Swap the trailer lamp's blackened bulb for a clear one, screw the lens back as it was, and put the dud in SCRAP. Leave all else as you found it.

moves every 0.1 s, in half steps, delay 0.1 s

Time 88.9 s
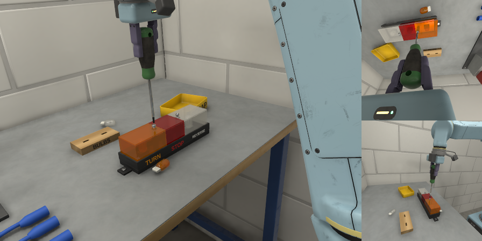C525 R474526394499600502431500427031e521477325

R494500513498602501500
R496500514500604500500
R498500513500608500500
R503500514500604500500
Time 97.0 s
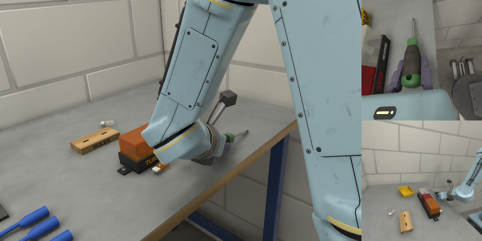C525 R515577386550554568580500440032e521478328

R499522498
R500512500
hold
hold
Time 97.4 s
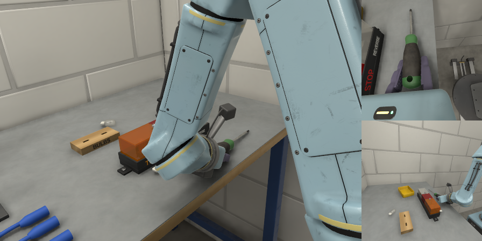C525 R515582386551553568580500440032e519480332

hold
hold
R501502502498500501510
R501502502498500501507
hold
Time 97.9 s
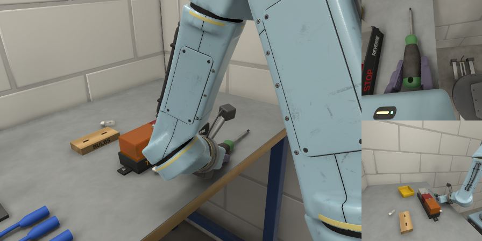C525 R515582386550554568580500440038e519481332

R500498500
R500498500498500501505
hold
R501498497
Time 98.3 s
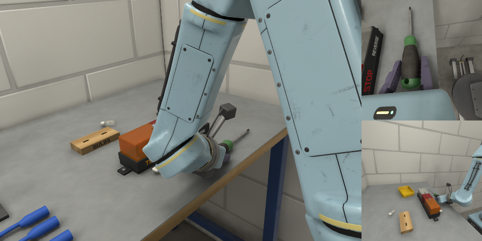C525 R515582386550555567580500440044e519480332

R500490494
R497480492
R489462493
R482446496499502503504
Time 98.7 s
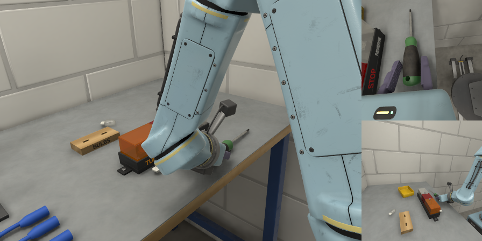C525 R515579385550555567580500440043e520479329

R467434507496506506500
R454432525490508508518
R438438541486510509500
R432450549485510512518e497508520
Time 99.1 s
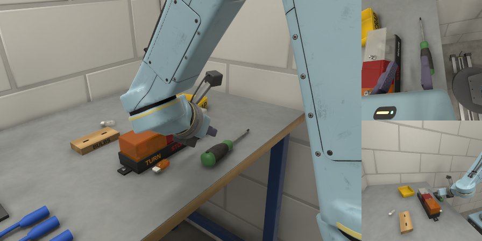C525 R506565388551560562577500437060e522474320

R434472548486510513500e490518539
R443490543488510513500
R456504532492506507500
R474510522
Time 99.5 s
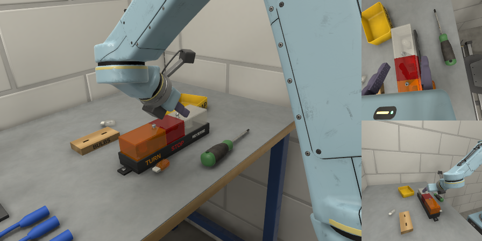C525 R493560398549570552572500431072e520477326

R491508510
hold
hold
hold
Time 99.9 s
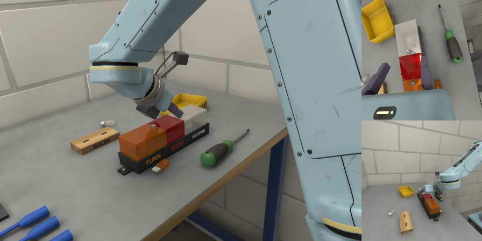C525 R491561400549571551572500431072e518480330

R500500500
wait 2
R501506497
R501512497
R501522497500498500500
R502530499
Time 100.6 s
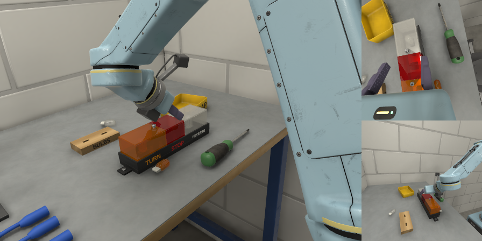C525 R491563399549571551572500431072e518480330

R500534500
R498532501
R498522501
R498510501500500500490
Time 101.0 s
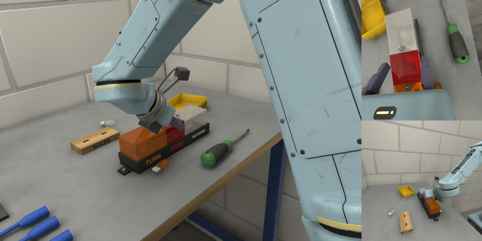C525 R491570399549571551573500431072e516482333

R498504501
R497502503500500500486
R497500503
hold
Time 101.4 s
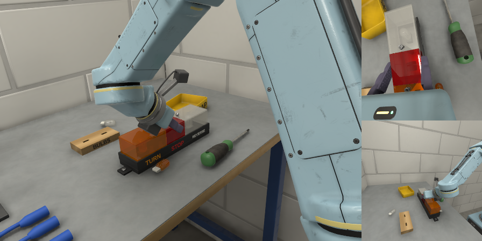C525 R490571400549571552573500431058e516482334

hold
R500500500500500500496
hold
R500500500500500500495
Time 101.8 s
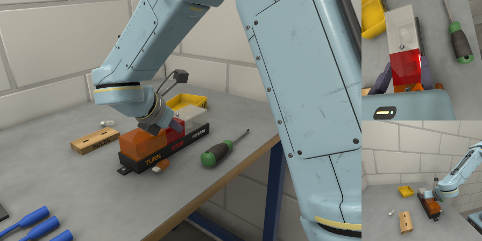C525 R490571400549571552573500431058e516483334

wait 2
R500498500
R500496500
R500492500
R500490500
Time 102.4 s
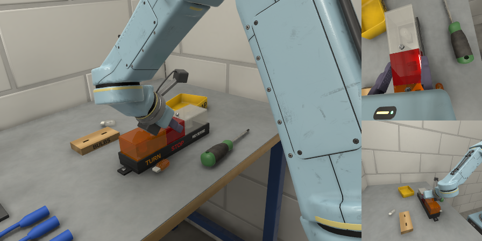C525 R490570400549571551573500431058e516482334

R500492500
R500496500
R500496500
R500498500
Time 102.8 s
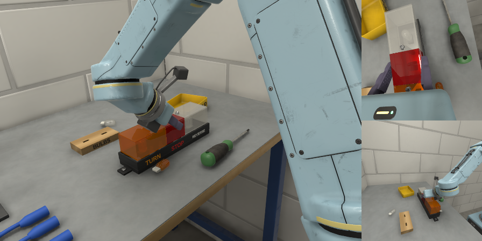C525 R490569400549571552573500431058e516482334

hold
hold
R500492500
R500480500
R504464501
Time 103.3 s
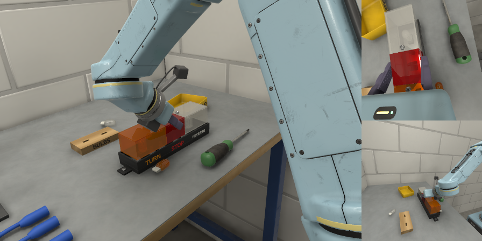C525 R490568400549571551573500431058e516482333

R510452505
R525454512498500501500
R542464523
R559480535499500503500e535492496
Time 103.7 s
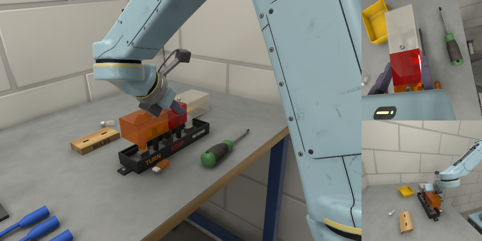C525 R493559401548571551573500431058e519479329

R568492542499498503500e539496501
R573500546e534498505
R571502545501496502500e530500507
R572504549501494502500e531500510
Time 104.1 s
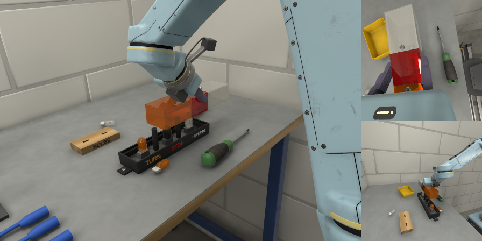C525 R507557410547572551573500432058e526478329

R572506549
R571510551502496499500
R570514550
R568518550501500497500
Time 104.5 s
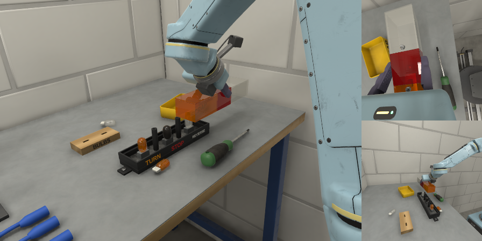C525 R522559420545572552575501434058e532479332

R565524552501502497500
R557534548501504497500
R551544542502506499500
R537552534502504499500e516532545
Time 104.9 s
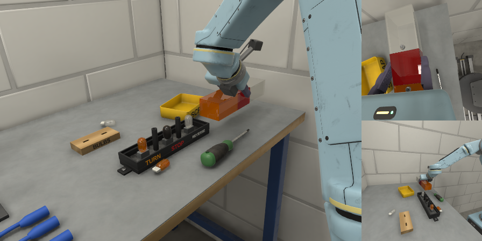C525 R536564431547571552574500433058e536483340

R522548522502502499500
R512540511
R503528503500500500500
R500516500
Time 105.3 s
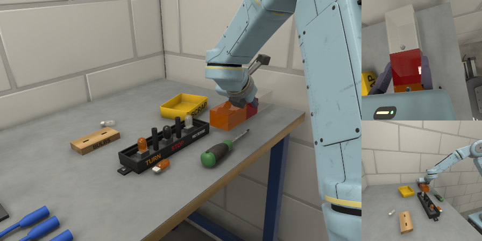C525 R542574437548571552573500432058e539489348

R500508500
hold
hold
hold
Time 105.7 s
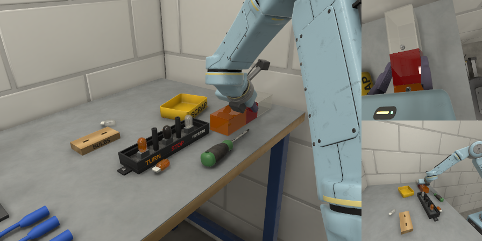C525 R542577437548571552573500432058e538490349

hold
R500500500500500500510
R500500500500500500506
R502500499
hold
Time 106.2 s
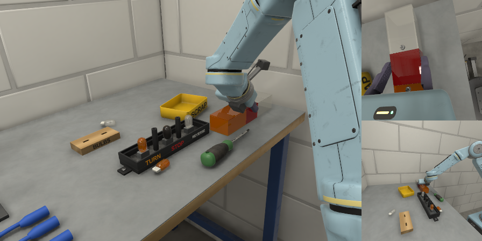C525 R542577437548571552573500432064e538490349

R502500499500500500508
hold
R501498497
R501492497
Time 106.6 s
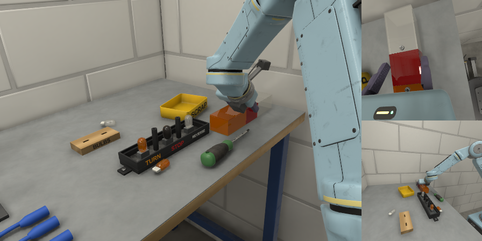C525 R543577436548571552573500432072e538490349

R501486497
R498474494498496501500
R490464489497488503500
R472462480492476507500
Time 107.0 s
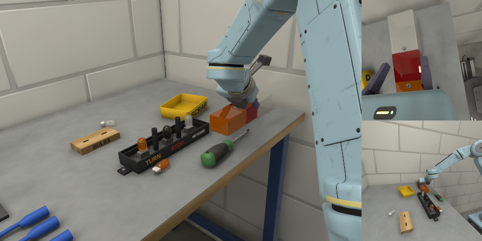C525 R542573435547571552574500433072e539488347

R454466472488462508492
R439476464487450511500
R426484458487444511476
R418488453491442510500e523478456
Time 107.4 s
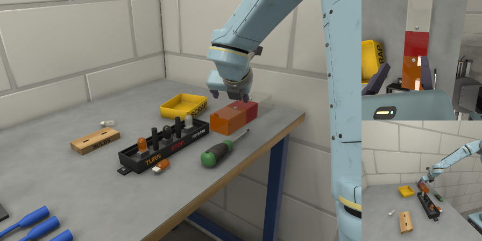C525 R531566429524579557591501459072e542481337

R413490450496442508464e518480462
R411492451501440504500e511484464
R411494453505440502460e507488470
R417496457509440501500e510492480
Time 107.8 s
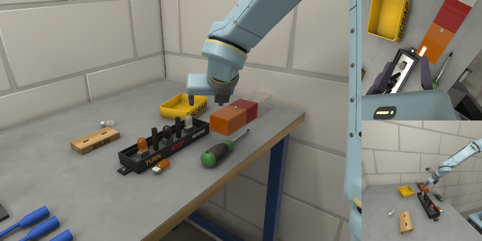C525 R513564418495580560600504502054e545477328

R421498462511436500500
R425504467513436502500
R433508471513438502500
R438512473511442502500
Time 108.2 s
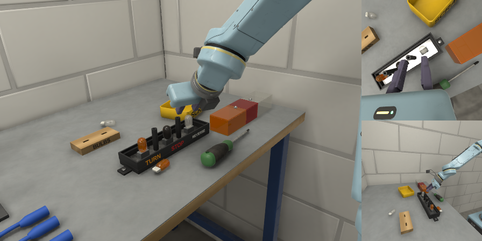C525 R496563410467574558588503547030e548476325

R451516481510454503500
R462518488507468502500
R476516493503482501500
R493508498501494502500
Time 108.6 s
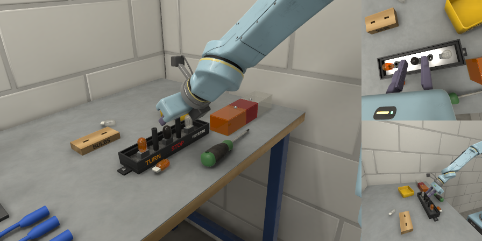C525 R486566406449570550570500571030e555480331

hold
hold
hold
hold
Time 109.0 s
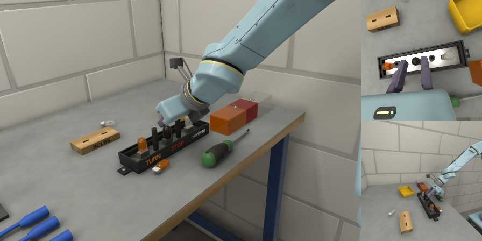C525 R486567406448570550569500572030e554480332

hold
R496504501500500500496
R492508503
R488516502500498500500
R489524504
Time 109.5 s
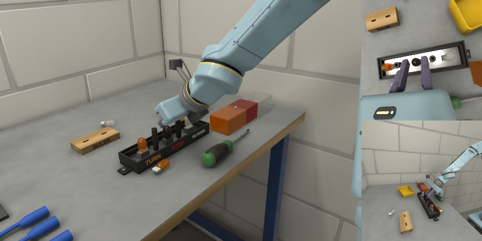C525 R485568406448570550569500572026e552480332

R491530503
R496528501
R500520500
R500510500500500500494
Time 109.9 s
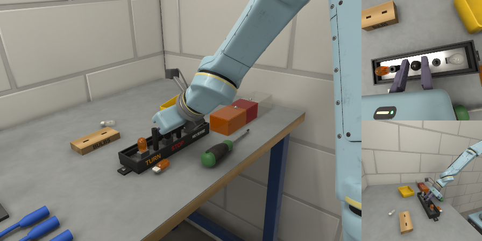C525 R483574407448570549569500573026e542479334

R499504498
R499502496
hold
hold
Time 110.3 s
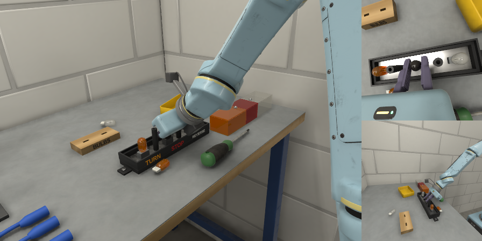C525 R483575407448570549569500573021e540480334

R500500500500500500494
hold
R500500500500500500494
hold
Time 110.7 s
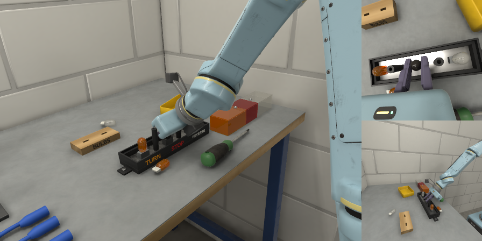C525 R483575406448570549569500573019e540480334

R501500502500500500490
hold
hold
hold
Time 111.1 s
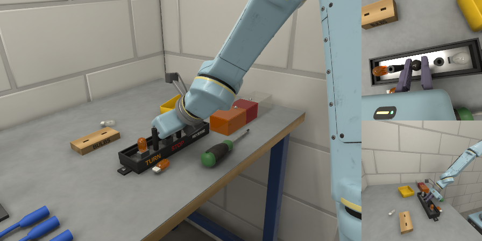C525 R483575406448570549569500573018e540480334

hold
R501496502
R501492502
R503488501
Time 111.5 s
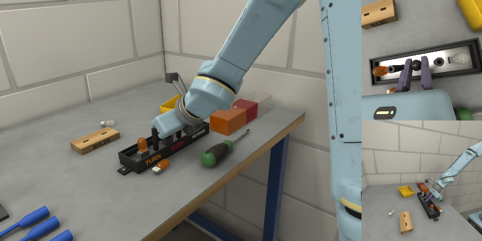C525 R483575406448570549569500573018e540479334

R503482501
R503474501
R501482502
R498482501
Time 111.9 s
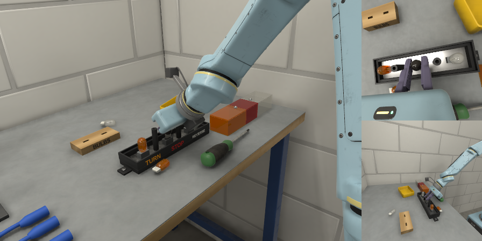C525 R483572406448570549569500573018e543479333

R500484500
R500488500
hold
hold
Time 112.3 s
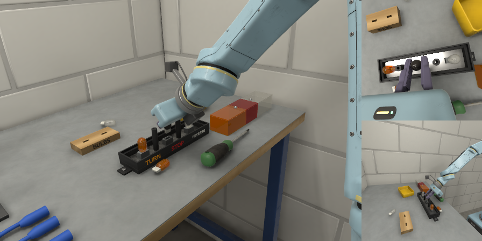C525 R483569407448570549569500573018e548479333

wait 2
R499494504505496502500
R497486510508490506500e512504504
R492476524515480507500e544520523
R494470538520472510500e559530536
